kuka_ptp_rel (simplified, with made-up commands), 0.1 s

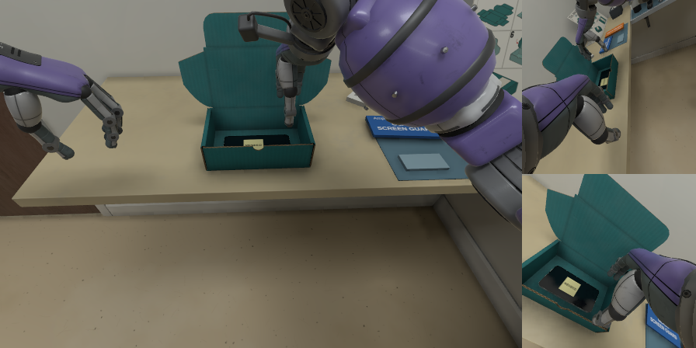R joints 108 22 -54 97 41 -99 51, 618 -48 890, 0 0 -100, 100 5 0, 77, tips 16 0 124, 21 92 126, 4 93 126, -12 93 122. L joints 89 63 -26 112 98 -87 -19, 480 241 913, 0 0 -100, -50 87 0, 39, tips 15 -20 124, 21 -74 125, 4 -74 125, -13 -75 121. Torso joints 262. Base. Head 0 47. Camera 208 0 1143, 68 0 -73, 0 -100 0

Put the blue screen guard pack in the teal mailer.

R: PTP_REL {A1 -0.41, A2 2.24, A3 1.14, A4 0.26, A5 0.89, A6 0.62, A7 -1.74}
R: GRIP(83.5)
R: SET_thumb({thumb_x 0.0, thumb_y -1.0, thumb_z 0.0})
R: SET_index({index_x 0.0, index_y 1.0, index_z 0.0})
R: SET_middle({middle_x 0.0, middle_y 1.0, middle_z 0.0})
L: PTP_REL {A1 -0.13, A2 0.11, A3 0.08, A4 -0.07, A5 0.09, A6 0.07, A7 -0.16}
L: GRIP(39.6)
